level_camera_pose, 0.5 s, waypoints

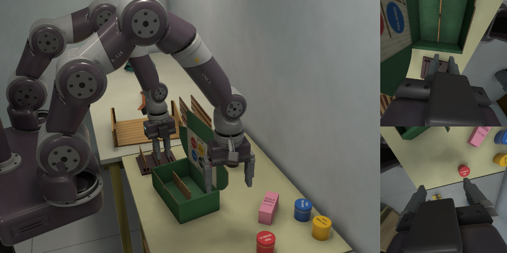R 69 605 822, -1 100 0, 98 1 20, 94. L -124 712 1147, 3 100 -7, -92 0 -39, 24. Base. Camera 821, -2 47 88, 100 4 0
R517651455499600500598501520094 L469678537503600493408500461024 B500500500

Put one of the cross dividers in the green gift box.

R517651456499600500598501520094 L447685565499600499405499470024
